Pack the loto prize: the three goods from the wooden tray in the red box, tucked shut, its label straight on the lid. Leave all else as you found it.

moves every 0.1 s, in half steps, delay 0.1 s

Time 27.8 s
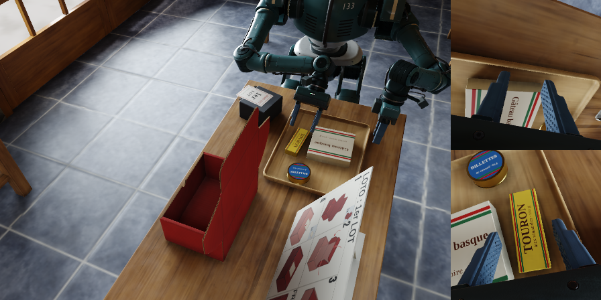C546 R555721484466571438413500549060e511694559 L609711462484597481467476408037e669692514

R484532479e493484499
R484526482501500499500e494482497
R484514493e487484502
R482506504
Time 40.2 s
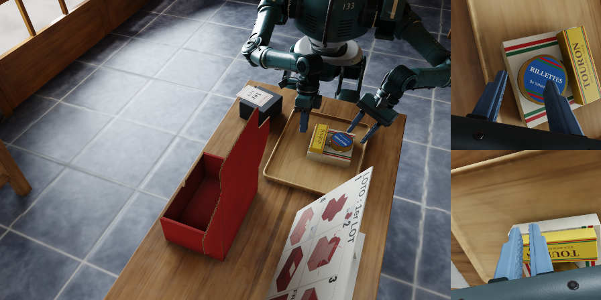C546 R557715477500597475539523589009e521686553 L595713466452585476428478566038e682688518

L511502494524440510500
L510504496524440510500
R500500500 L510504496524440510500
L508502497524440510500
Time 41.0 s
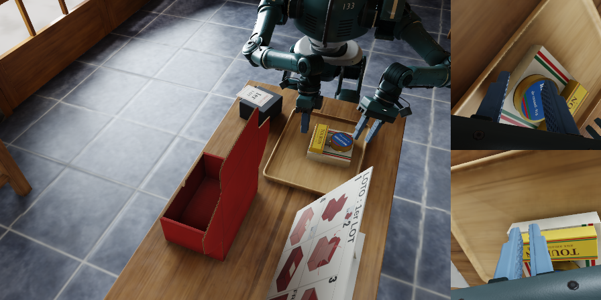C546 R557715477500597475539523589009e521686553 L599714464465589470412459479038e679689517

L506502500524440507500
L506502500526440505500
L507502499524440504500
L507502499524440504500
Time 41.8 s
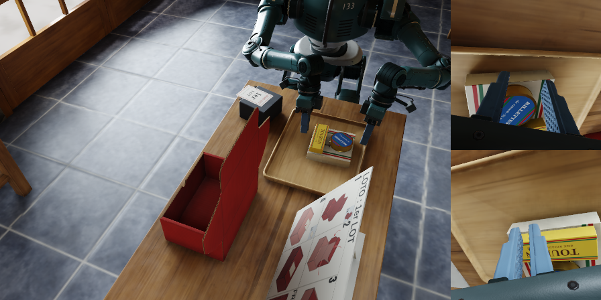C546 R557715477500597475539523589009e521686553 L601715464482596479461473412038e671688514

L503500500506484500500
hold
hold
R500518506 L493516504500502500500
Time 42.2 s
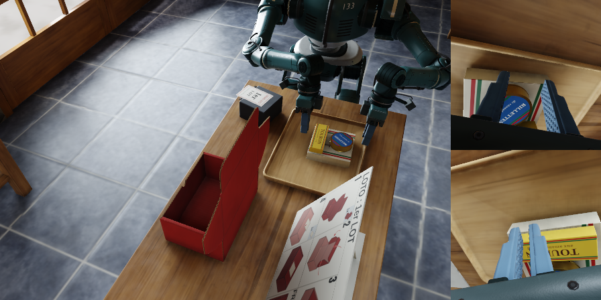C546 R557715477500597475539523589009e521686553 L602715464484597480468476409038e670687513

R500538511500502500500 L487530504500504500500
R502552513 L486542506
R503552508500502500500 L489542503500502500500
R503550506 L494540503
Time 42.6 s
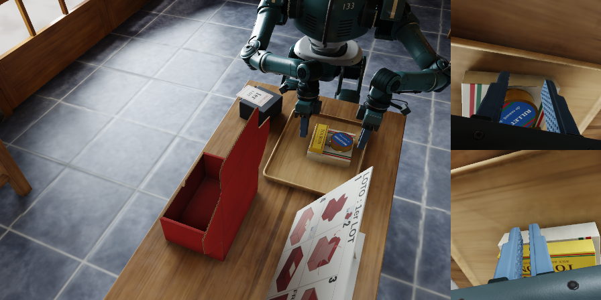C546 R558724480500597475541523588009e520692554 L599722465484597480466476409038e669691514

R501540501 L496532501
R501522499 L487520504
L479510507
R500502500 L484512504
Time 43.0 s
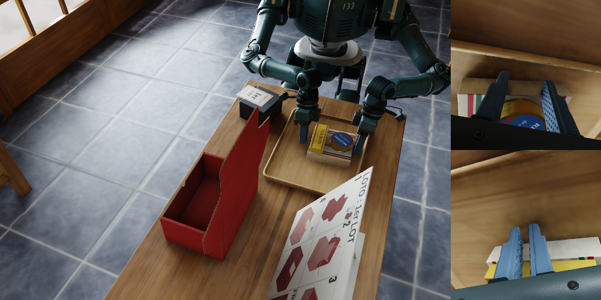C546 R558729480500597475541523588009e520694555 L597727466484597480466476409038e668693514

R503500500 L492520503
R511500497 L492516506
R521496496 L486504509
R527494496 L482496510
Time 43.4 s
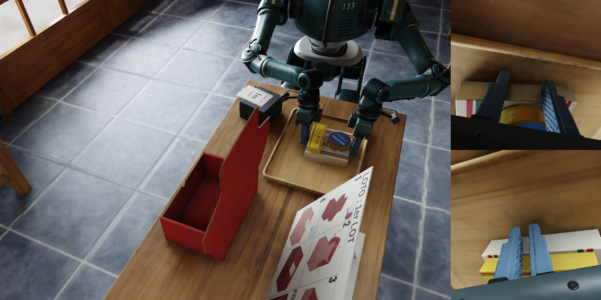C546 R559729479499597475541523588009e521694555 L596730467484597480466476409038e667694515

R534492494 L477496512
R534492494 L476496513
R534488494 L475492512
R532472495494496492500 L473476513
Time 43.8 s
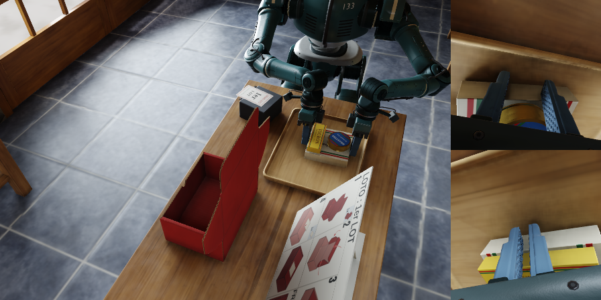C546 R560729479495597477541523588009e523693554 L596729467487597479467476409038e666694514

R531452497 L473458513
R530436501 L472442517
R527430507 L470434521
R521430521 L466434537
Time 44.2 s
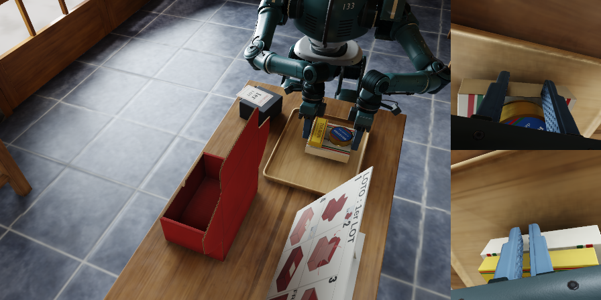C546 R560719480495597476541524588009e522688553 L596720467488597479467476409038e665690513

R514438537 L461440554
R506446554 L455448571
R501454568496494490500 L451454584
R498458574e446504523 L451460590503504508500e489476494
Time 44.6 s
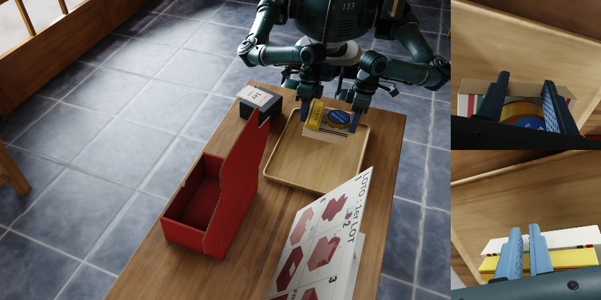C546 R556709491495597476541524588009e514687556 L592710478487597479467476409038e664687512

R496460575e439486527 L451460592e494458492
R496460575e435470529 L453462591e493446493
R496464572e438464532 L454464587e486448492
R500468559499494490500e449464529 L458470574503504508500e484462493
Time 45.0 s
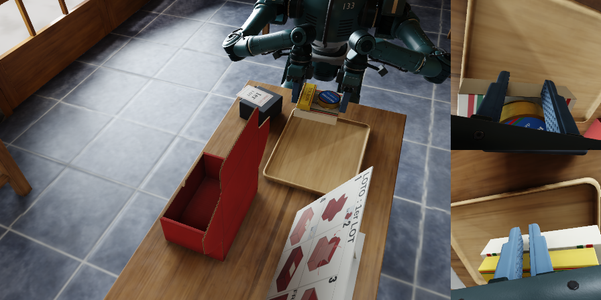C546 R550702507496597475540524588009e500682562 L587702494487597479468476408038e663676511

R505474544e463470523 L465476558e484470493
R512484523e483484511 L472484537e490482496
R518490507e494492503
Re501500499
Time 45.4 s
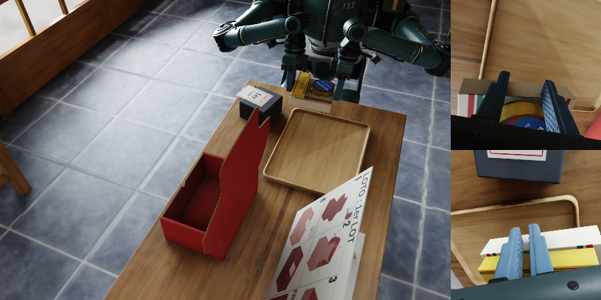C546 R548699513497597476539524589009e495678566 L584700501487597479468476408038e662672510

hold
hold
L482498510
R521496496
B498499502
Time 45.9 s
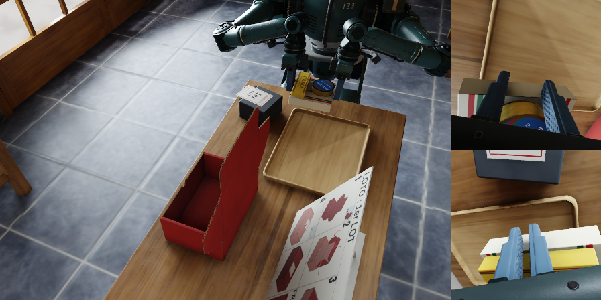C546 R548699513497597476539523589009e495678566 L584700501487597479468476408038e662672510

B490493509
B479484519
B468476529
B461470535
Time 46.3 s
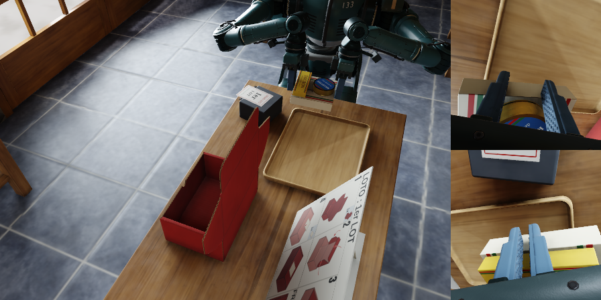C546 R550700517497597476536523590009e495678569 L587700507488597479471476407038e664672522

B457467539
B455465541
B457467539
B462471534
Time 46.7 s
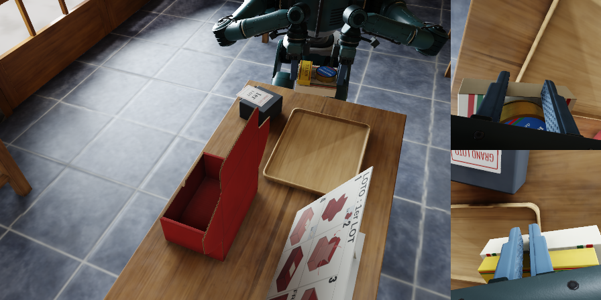C546 R554699534500597476525523594009e493678579 L592700528491597478482476405038e667672552

R521494498497498492500 B471478526
B481485518
hold
B500498502
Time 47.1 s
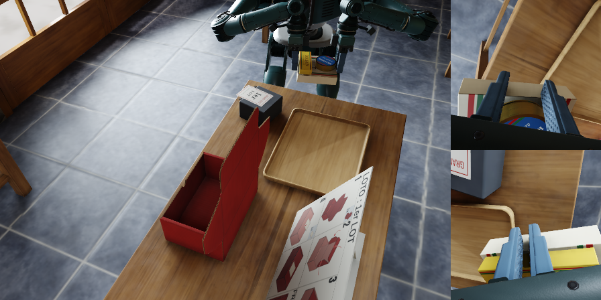C546 R556699545502597476519524595009e492678584 L594699541492597477489476404038e667672566

B502499500
B501497501
B500495501
B501493502
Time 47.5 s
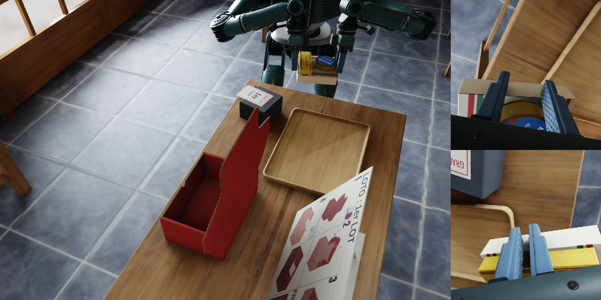C546 R555699544502597476519523595009e491678583 L593700540492597477489476404038e666672566

B501491502
B502490502
B502490502
B502490503
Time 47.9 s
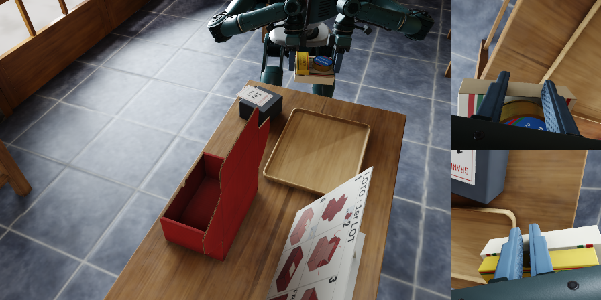C546 R552699543502597476519523595009e488678582 L590700540492597477489476403038e663672566

B502490503
B502490502
R521496501 B502490502
B502490502
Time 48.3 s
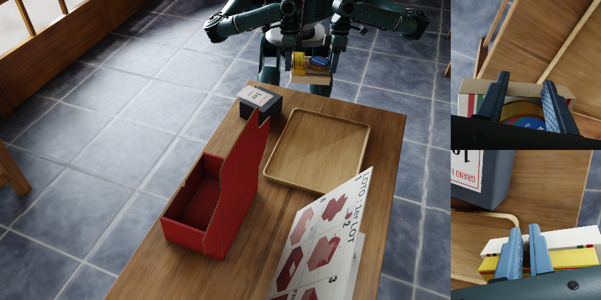C546 R548699543502597476518523596009e484678581 L587700539492597477490476403038e659672566

B502491502
B502492502
B501494502
B501495501
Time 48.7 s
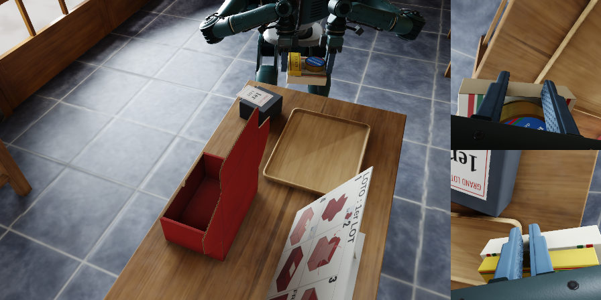C546 R546699542502597476517523596009e481678581 L584700539493597477491476403038e657672567

B501496501
hold
hold
B500499500
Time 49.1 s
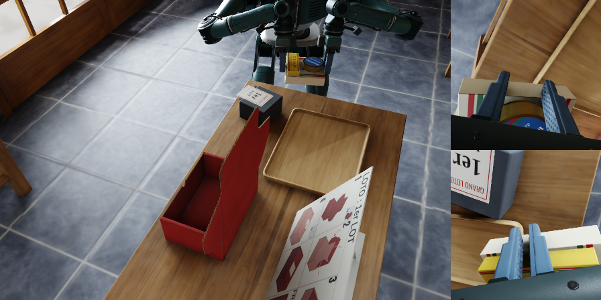C546 R544700542502597476517523596009e480678580 L582700539493597477491476403038e656672567

B500497501
B501495501
R521494501 B501494501
B502493502
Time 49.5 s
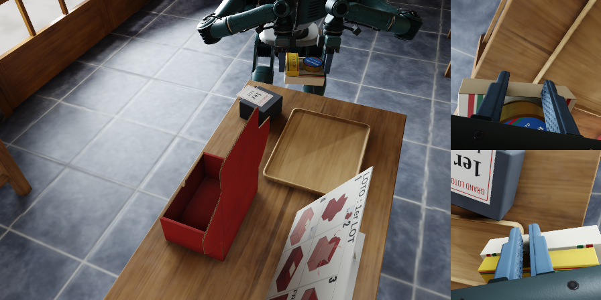C546 R543699542502597476517523596009e479678580 L581700539493597477491476403038e654672567

B502491502
B502490502
B502490502
B502490503
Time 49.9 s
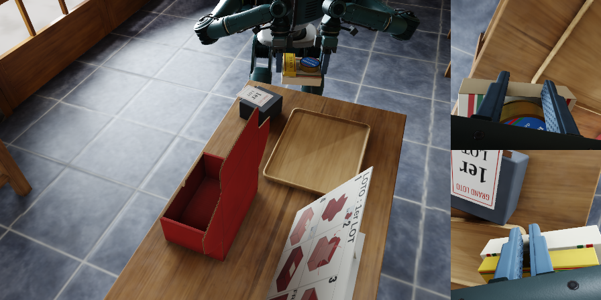C546 R540699541502597476516523596009e475678579 L578700539493597477492476403038e651672567

B502490503
B502490502
B502490502
B502491502
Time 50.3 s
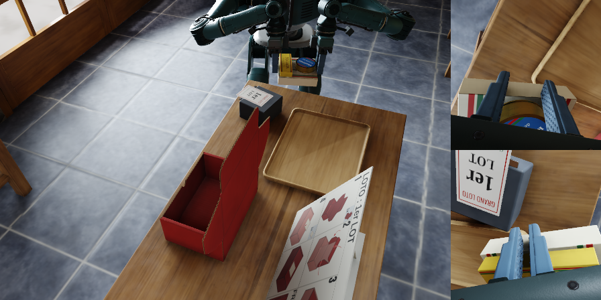C546 R537699541502597476516523596009e471678578 L575700538493597477492476403038e647672567

B502492502
B502493502
B501494502
B501495501
